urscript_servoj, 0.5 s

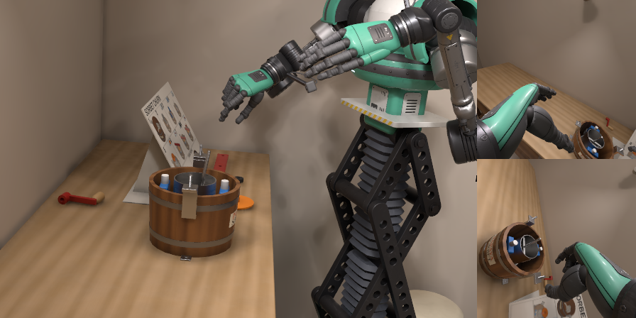R joints 42 17 -63 114 -2 -89 30, 462 27 282, 38 -26 -88, 85 49 22, 31, tips 15 15 124, 15 80 126, 6 43 73, -10 40 65, -21 39 58. L joints 13 43 39 113 72 -88 41, 439 411 487, 36 -68 -63, -91 -42 -6, 96, tips 15 12 123, 21 -106 124, 4 -106 125, -13 -107 122, -28 -104 102. Torso joints 445. Base. Camera 1021 1459 645, -36 -89 -29, -93 35 8
servoj([0.7382, 0.2954, -1.0963, 1.9904, -0.0293, -1.5558, 0.5323]) # right
rq_move(171) # right
set_thumb([0.015, 0.015, 0.124]) # right
set_index([0.015, 0.080, 0.126]) # right
set_middle([0.006, 0.043, 0.073]) # right
set_ring([-0.010, 0.040, 0.065]) # right
set_little([-0.021, 0.039, 0.058]) # right
servoj([0.2204, 0.7455, 0.6770, 1.9708, 1.2596, -1.5402, 0.7196]) # left
rq_move(0) # left
set_thumb([0.015, 0.012, 0.123]) # left
set_index([0.021, -0.106, 0.124]) # left
set_middle([0.004, -0.106, 0.125]) # left
set_ring([-0.013, -0.107, 0.122]) # left
set_little([-0.028, -0.104, 0.102]) # left
set_torso([0.445])
set_base([0.000, 0.000, 0.0000])

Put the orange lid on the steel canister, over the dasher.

servoj([0.3250, 0.6365, -0.8382, 2.1158, 0.1893, -1.1010, 0.8304]) # right
rq_move(142) # right
set_thumb([0.015, 0.007, 0.124]) # right
set_index([0.015, 0.086, 0.126]) # right
set_middle([0.007, 0.044, 0.074]) # right
set_ring([-0.010, 0.040, 0.066]) # right
set_little([-0.021, 0.039, 0.059]) # right
set_base([0.000, 0.000, 0.0001])
